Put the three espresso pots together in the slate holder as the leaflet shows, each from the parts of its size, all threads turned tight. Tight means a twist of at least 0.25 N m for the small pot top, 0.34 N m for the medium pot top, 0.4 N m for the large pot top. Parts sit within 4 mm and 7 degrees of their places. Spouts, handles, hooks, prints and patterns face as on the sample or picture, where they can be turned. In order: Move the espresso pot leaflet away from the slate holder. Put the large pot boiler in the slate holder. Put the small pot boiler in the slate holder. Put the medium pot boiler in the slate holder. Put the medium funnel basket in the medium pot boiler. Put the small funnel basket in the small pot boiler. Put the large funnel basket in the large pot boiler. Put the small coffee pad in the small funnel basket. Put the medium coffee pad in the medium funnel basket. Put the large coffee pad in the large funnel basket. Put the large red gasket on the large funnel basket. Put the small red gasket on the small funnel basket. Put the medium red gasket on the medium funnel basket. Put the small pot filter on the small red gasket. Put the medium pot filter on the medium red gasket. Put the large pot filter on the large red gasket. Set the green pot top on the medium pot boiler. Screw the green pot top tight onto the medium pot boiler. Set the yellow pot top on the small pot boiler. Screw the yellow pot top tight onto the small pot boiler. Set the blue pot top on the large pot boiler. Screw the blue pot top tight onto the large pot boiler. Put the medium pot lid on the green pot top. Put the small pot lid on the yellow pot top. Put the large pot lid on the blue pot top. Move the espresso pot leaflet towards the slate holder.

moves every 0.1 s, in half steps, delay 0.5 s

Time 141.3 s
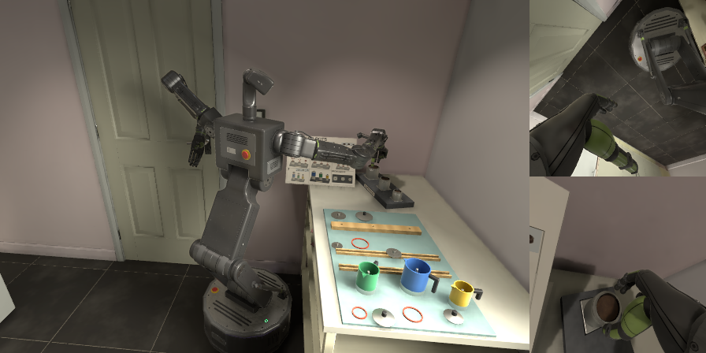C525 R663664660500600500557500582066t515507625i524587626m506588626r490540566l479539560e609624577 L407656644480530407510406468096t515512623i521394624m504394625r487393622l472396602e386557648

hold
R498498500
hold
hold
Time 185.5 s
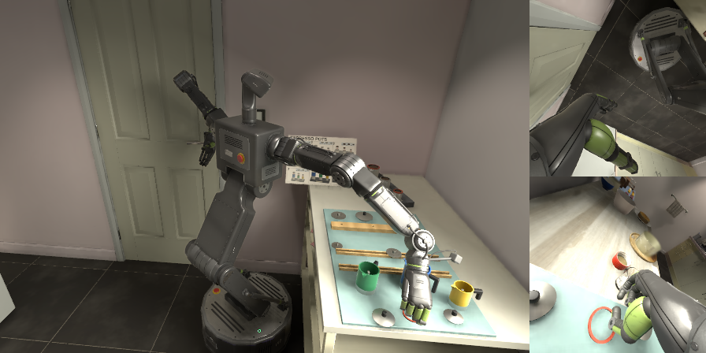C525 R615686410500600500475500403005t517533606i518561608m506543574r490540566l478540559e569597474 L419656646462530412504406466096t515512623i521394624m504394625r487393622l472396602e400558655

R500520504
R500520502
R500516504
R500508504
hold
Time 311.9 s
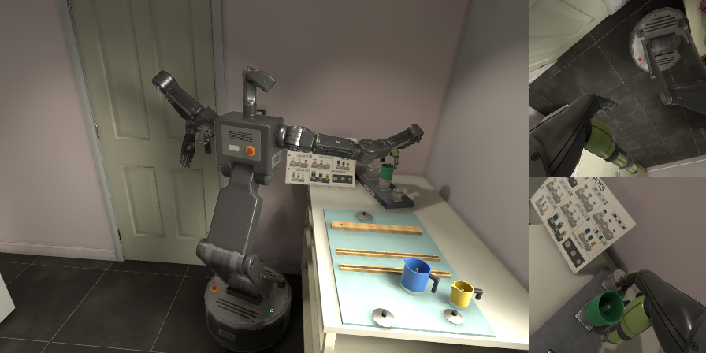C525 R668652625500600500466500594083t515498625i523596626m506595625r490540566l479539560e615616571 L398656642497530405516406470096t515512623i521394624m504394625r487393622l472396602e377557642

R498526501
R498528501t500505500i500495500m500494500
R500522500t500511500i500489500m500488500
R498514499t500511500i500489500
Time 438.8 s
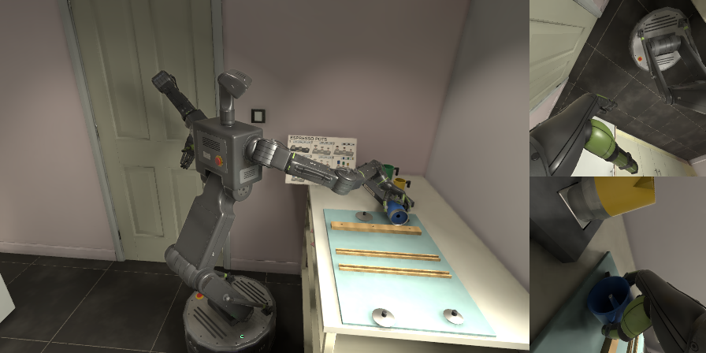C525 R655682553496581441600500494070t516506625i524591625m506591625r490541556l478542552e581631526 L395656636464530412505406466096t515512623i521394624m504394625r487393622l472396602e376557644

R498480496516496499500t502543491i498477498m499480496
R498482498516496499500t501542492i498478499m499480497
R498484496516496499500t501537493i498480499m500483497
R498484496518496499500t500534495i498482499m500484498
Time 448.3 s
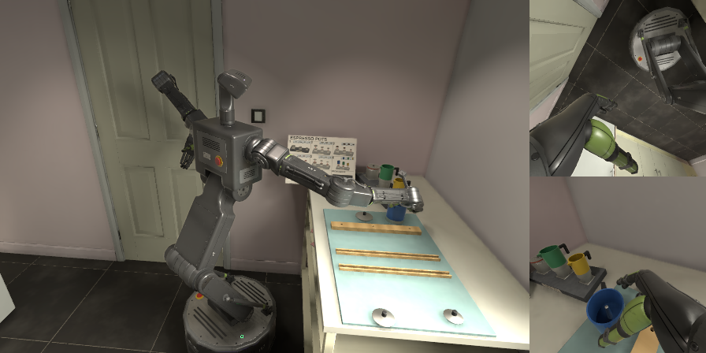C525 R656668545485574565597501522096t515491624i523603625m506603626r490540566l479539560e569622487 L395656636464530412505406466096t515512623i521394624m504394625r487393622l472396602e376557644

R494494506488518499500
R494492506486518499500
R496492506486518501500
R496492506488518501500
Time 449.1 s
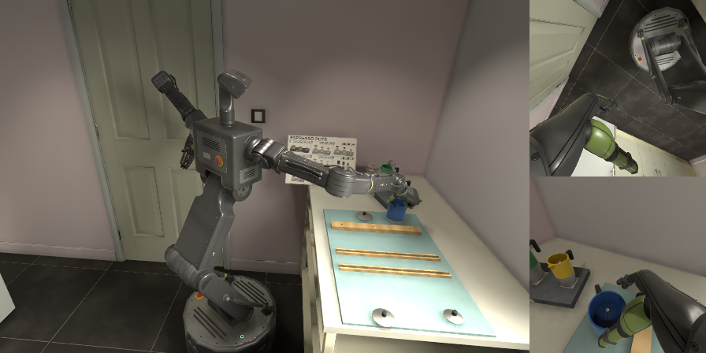C525 R656666547503586551600500495096t515491624i523603625m506603626r490540566l479539560e567612483 L395656636464530412505406466096t515512623i521394624m504394625r487393622l472396602e376557644

R496494506488518503500
R496494506488518503500
R496494506486518503500
R498494506486518505500
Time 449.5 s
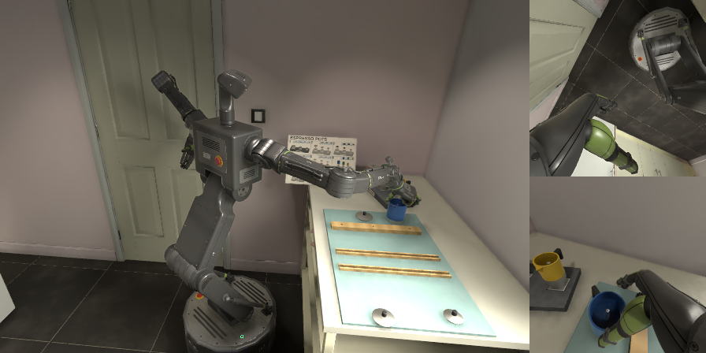C525 R656665547508591541598500481096t515491624i523603625m506603626r490540566l479539560e568614484 L395656636464530412505406466096t515512623i521394624m504394625r487393622l472396602e376557644

R498494506488518505500
R498494506488518505500
R498494506486518505500
R498494504486518507500
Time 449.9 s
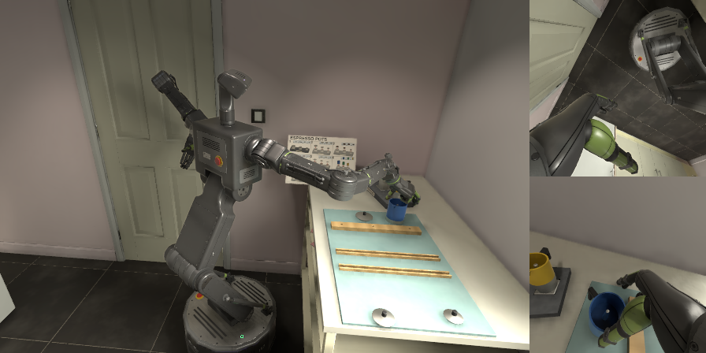C525 R655664548511594531594500467096t515491624i523603625m506603626r490540566l479539560e570619489 L395656636464530412505406466096t515512623i521394624m504394625r487393622l472396602e376557644

R498494504488518507500
R498494506488518507500
R498496506488518507500
R498496506488518507500
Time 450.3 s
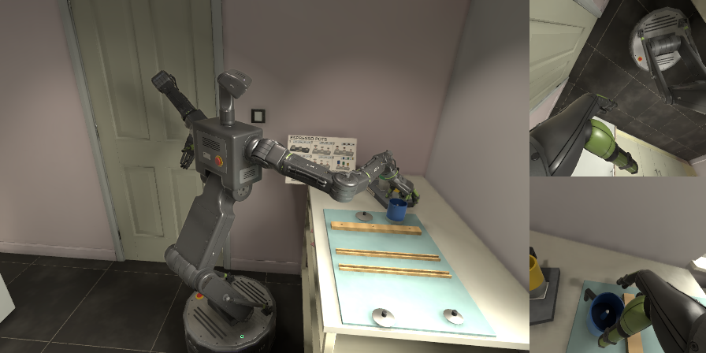C525 R655663549511597521589500454096t515491624i523603625m506603626r490540566l479539560e574623496 L395656636464530412505406466096t515512623i521394624m504394625r487393622l472396602e376557644

R498494506490518507500
R498494504491518509500
R498494504491516509500
R500494504491512509500
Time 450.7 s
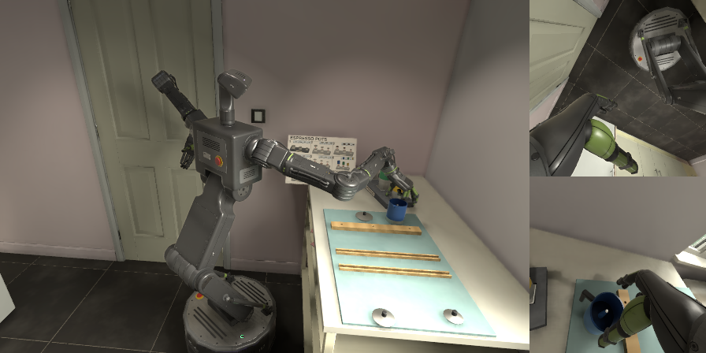C525 R655663550507599511582500442096t515491624i523603625m506603626r490540566l479539560e577626505 L395656636464530412505406466096t515512623i521394624m504394625r487393622l472396602e376557644

R500496502492506505500
R498498500
hold
hold
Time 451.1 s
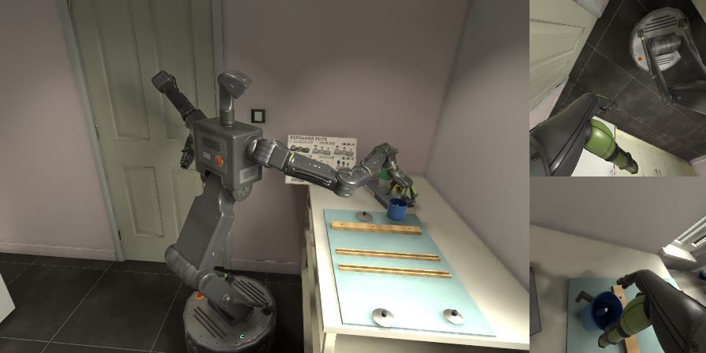C525 R655662551502600503573500432096t515491624i523603625m506603626r490540566l479539560e580627514 L395656636464530412505406466096t515512623i521394624m504394625r487393622l472396602e376557644

hold
hold
R500498498
R500500498
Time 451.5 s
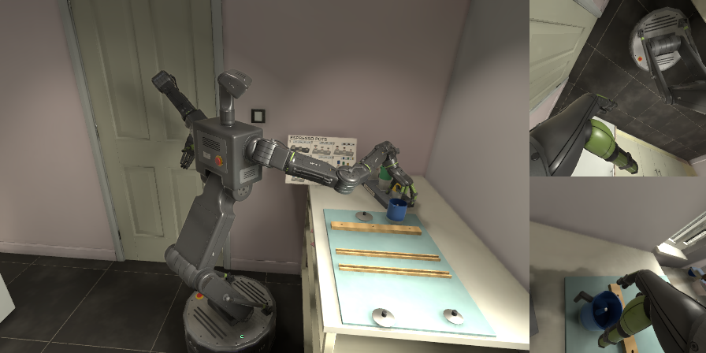C525 R655662551500600499571500430096t515491624i523603625m506603626r490540566l479539560e581626517 L395656636464530412505406466096t515512623i521394624m504394625r487393622l472396602e376557644

hold
hold
hold
hold
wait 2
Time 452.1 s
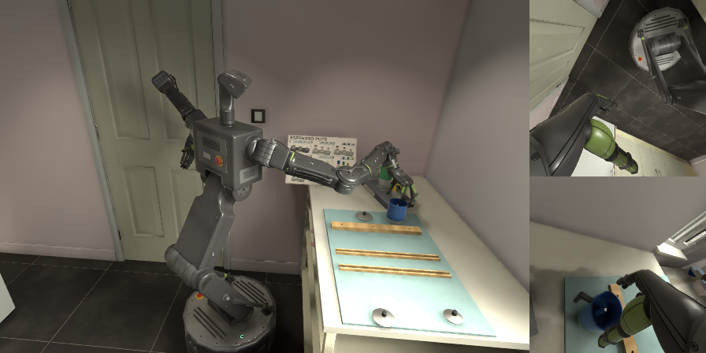C525 R655662550500600499571500430096t515491624i523603625m506603626r490540566l479539560e581627517 L395656636464530412505406466096t515512623i521394624m504394625r487393622l472396602e376557644

R496512500
R492526501502502500500t500502501i500498500m500498500
R494534500t500507502i500499500
R498534500500500500500t500505501i500498500m500496500
R498530500t500510500i500489500m500489500
R498524498m500489500
R498514498t500507499i501490500m500490500
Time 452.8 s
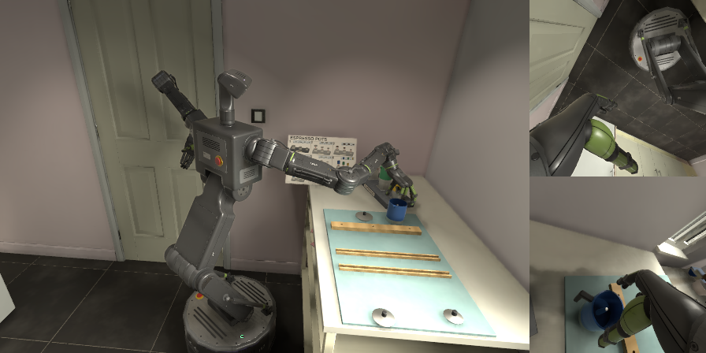C525 R654665551500600500571500429096t515491624i523602626m506602626r490540566l479539560e580628517 L395656636464530412505406466096t515512623i521394624m504394625r487393622l472396602e376557644

Rt500499500i500503500
Rt500508500i500497500r500500499
Rt501527499i499487500m500488498r500500497l500500498
Rt502544493i499478499m500480496l501500497
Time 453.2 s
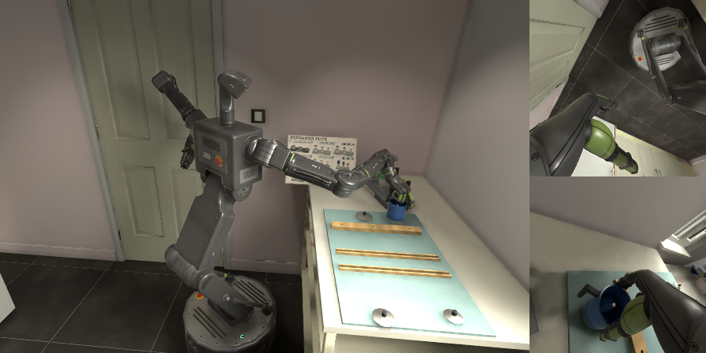C525 R654672551500600500571500429075t515502625i523592626m506592626r490540566l479539560e580630517 L395656636464530412505406466096t515512623i521394624m504394625r487393622l472396602e376557644

Rt503545492i499479499m500479496r500500497
R498494500t504546491i498476498m500477495r500500497l501501497e502492498
R500480498500498500500m500476495r500500497
R500462498500496500500t504544491r500500497l500500498
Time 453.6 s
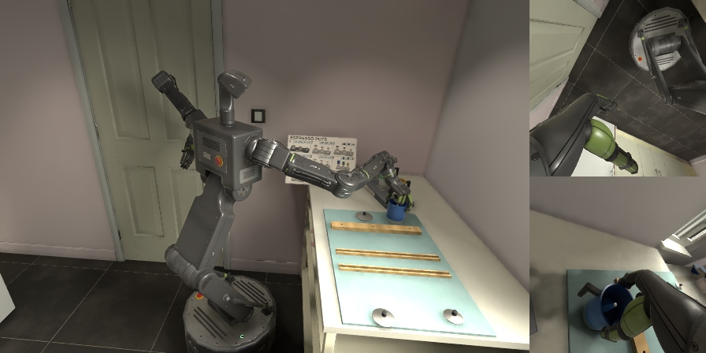C525 R654673551500600500571500429071t515504625i524590626m506589626r490540565l479539559e579631517 L395656636464530412505406466096t515512623i521394624m504394625r487393622l472396602e376557644

R496450494500486500500t503543491i498477498m500478495r500501497l500500498
R493446490502474498500t502542492i498478498m500478496l500501498
R493454486502468498500t502540493i498479499m500479496r500501498l500501498
R493466486500464500500t502538494i498480499m500481497r500501498l500501498
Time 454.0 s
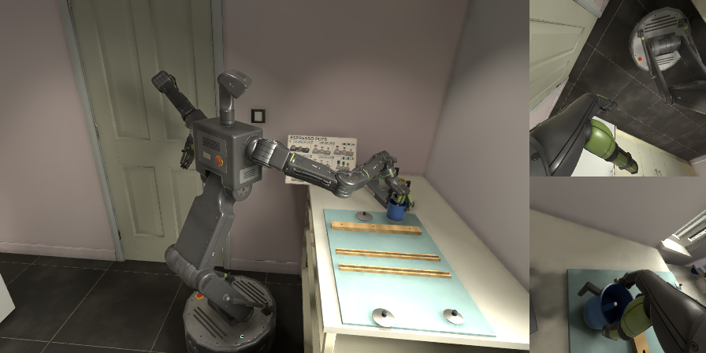C525 R654672551500600500571500430069t515505625i524590626m506589625r490540561l479540555e580630516 L396656636464530412505406466096t515512623i521394624m504394625r487393622l472396602e376557644

R493472488500462500500t502535495i498482499m500482497
R493472488500464500500r500501499l500501499
R493472488500464500500r500501499
R493472488502464498500t501534495
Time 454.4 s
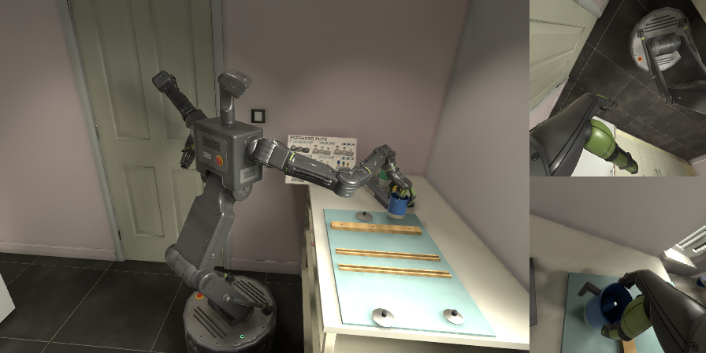C525 R654662549500600500582500443070t516505625i524590626m506589625r490541558l479540553e579626509 L396656636464530412505406466096t515512623i521394624m504394625r487393622l472396602e376557644

R493470486502464498500
R491470487500464500500
R491472489500464500500t501533496i499483499m500483497r499501500
R493472488502464500500t501531497i499484500m500484498
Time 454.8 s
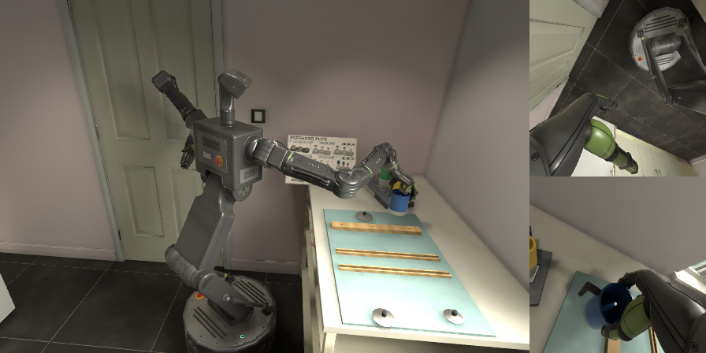C525 R653658546499600499595500468070t516505625i524590626m506589625r490542556l478541551e576622500 L396656636464530412505406466096t515512623i521394624m504394625r487393622l472396602e376557644

R493472488502464500500t501530497i499485500m500485498
R493472486500464498500t501531497i499484500m500484498
R493472486500464498500t501534495i498483499m500483497
R493472488500464500500t502535495i498482499m500482497
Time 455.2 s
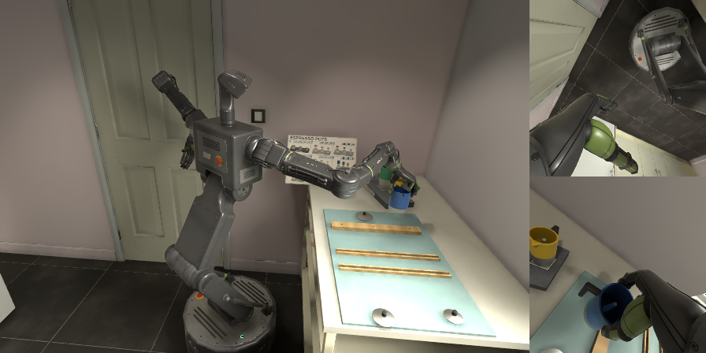C525 R652653544500600500600500495070t515504625i524590626m506589625r490542556l478541551e573617492 L396656636464530412505406466096t515512623i521394624m504394625r487393622l472396602e376557644

R493472488500464500500t502536495
R493472488500464500500
R493472488500464500500t502535495
R493472488502464498500m500483497
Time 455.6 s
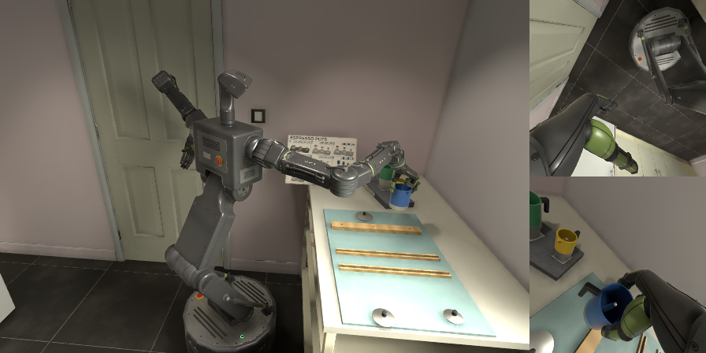C525 R651648541500600500597500523070t515504625i524590626m506589625r490543556l478541551e569612486 L396656636464530412505406466096t515512623i521394624m504394625r487393622l472396602e376557644

R493472488500464498500
R493472488500464500500
R493472488500462500500t502533496i499483499
R493474488500462500500
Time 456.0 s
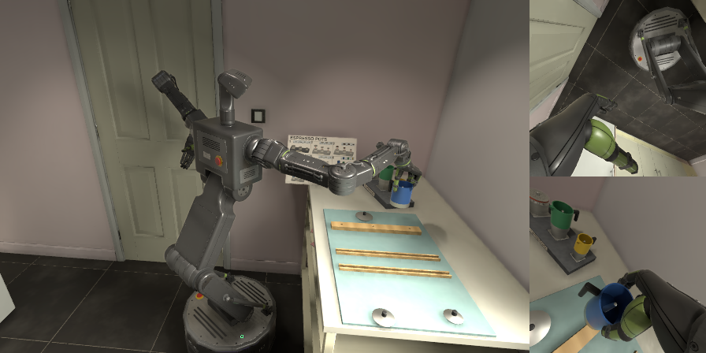C525 R650643538500600500587500549070t515504625i524590626m506589625r490543556l478541551e568610484 L396656636464530412505406466096t515512623i521394624m504394625r487393622l472396602e376557644

R493472488500464500500
R493472488500464500500
R493474490500466500500
R493476490498468500500t502532497i498484500m500484498
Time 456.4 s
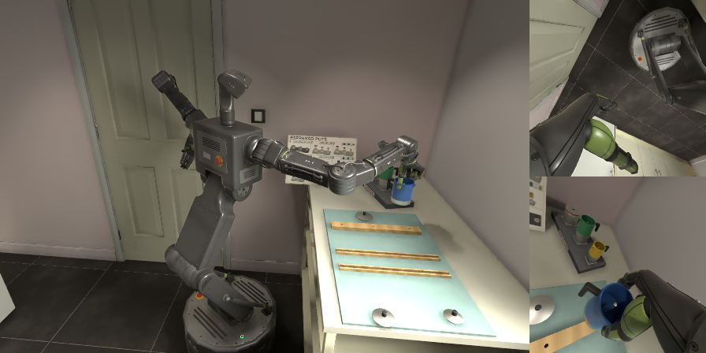C525 R649638535500600500570500572070t515504625i524590626m506589625r490543556l478541551e569610485 L396656636464530412505406466096t515512623i521394624m504394625r487393622l472396602e376557644

R493480492498476498500
R494484496500484500500
R496490498500492500500t502535495i498483499m500483497
Rt502538494i498481499m500481497
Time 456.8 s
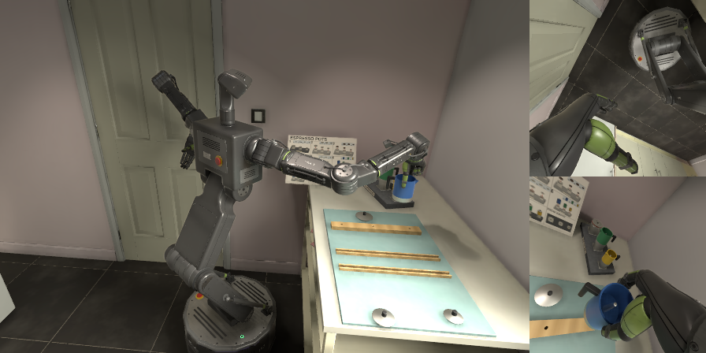C525 R648633533500600501548499588070t515504625i524589625m506589625r490543556l478541551e573612491 L396656636464530412505406466096t515512623i521394624m504394625r487393622l472396602e376557644

R496496500t502541493i498479499m500480497
Rt502540493
Rt502539494i499480499m500481497 B500500501
Rt502538494i499481499 B504499508
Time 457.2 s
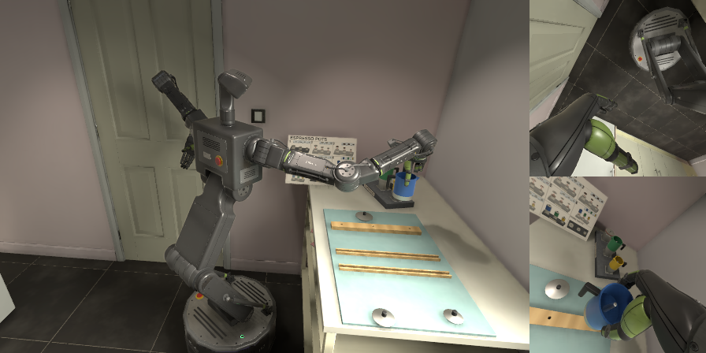C525 R647631531500600500536500593070t515504625i524590626m506589625r490543556l478541551e575612495 L396656636464530412505406466096t515512623i521394624m504394625r487393622l472396602e376557644

B511499520
Rt502537495 B520498535
Rm500482497 B527498548
B533498559
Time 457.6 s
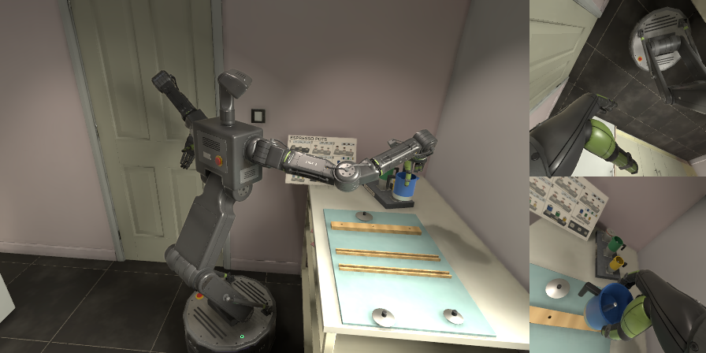C525 R647631532500600500535500593070t515505625i524590626m506589625r490543556l478541551e575612495 L395656636464530412505406466096t515512623i521394624m504394625r487393622l472396602e376557644

B536498566
B539498570
B539498571
B537498568
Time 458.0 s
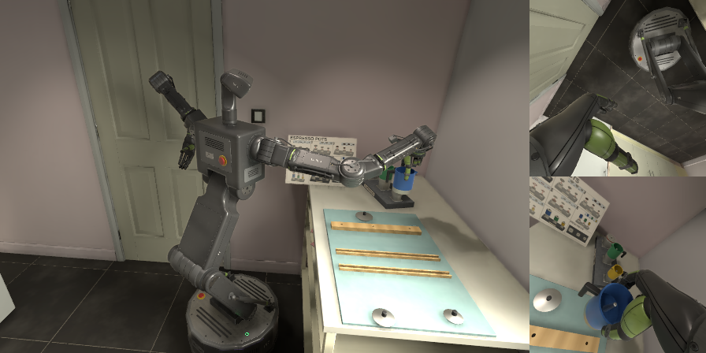C525 R655631554500600501526499596070t515504625i524590626m506589625r490543556l478541551e587612512 L394656634473530409508406467096t515512623i521394624m504394625r487393622l472396602e374557641

B534498563
B530498555
B524498544
B517498531
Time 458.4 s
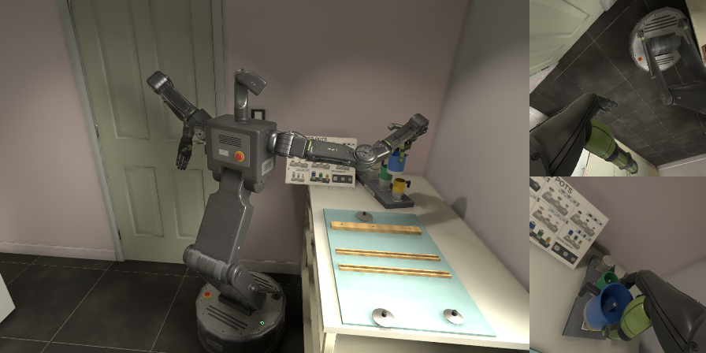C525 R665631609500600500505500600070t515504625i524590626m506589625r490543556l478541551e607612552 L393656631493530405515406469096t515512623i521394624m504394625r487393622l472396602e372557633

B509499516
hold
hold
hold
